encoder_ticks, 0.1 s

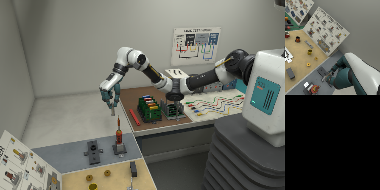R joints 32 43 108 59 -96 6, 506 -355 261, -3 14 -99, 96 27 1, 2, tips 15 34 125, 16 57 127, 7 44 67, -10 42 59, -21 41 54. Torso joints 420. Base. Camera 679 419 705, -33 -83 -45, -93 36 3
2415,2535,3275,2718,952,2120,2,15,34,125,16,57,127,7,44,67,-10,42,59,-21,41,54,420,0,0,2048

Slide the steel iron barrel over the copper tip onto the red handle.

2354,2633,3323,2812,1013,2151,0,15,42,123,17,49,124,7,44,67,-10,42,59,-21,41,53,420,0,0,2048
